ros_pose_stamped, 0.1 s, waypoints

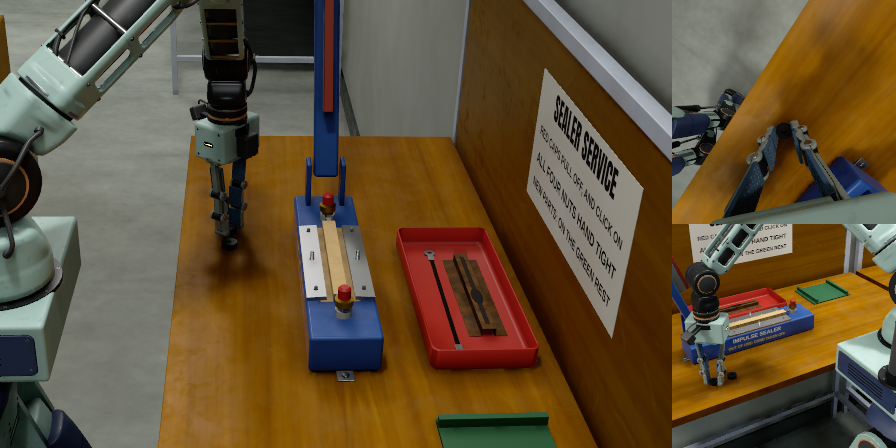R 303 410 26, 1 0 -100, 62 78 0, 24. Base. Camera 324 -1057 806, 9 88 -47, 100 -9 4
pose: {position: {x: 0.3035, y: 0.4102, z: 0.0263}, orientation: {x: 0.329, y: 0.944, z: 0.000, w: 0.004}}
gripper: {position: 0.0237}
base: {forward: 0.0000, left: 0.0000, turn_left: 0.000}

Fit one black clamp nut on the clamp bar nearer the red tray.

pose: {position: {x: 0.3034, y: 0.4092, z: 0.0397}, orientation: {x: 0.331, y: 0.943, z: 0.002, w: 0.003}}
gripper: {position: 0.0000}
base: {forward: 0.0005, left: 0.0005, turn_left: 0.000}
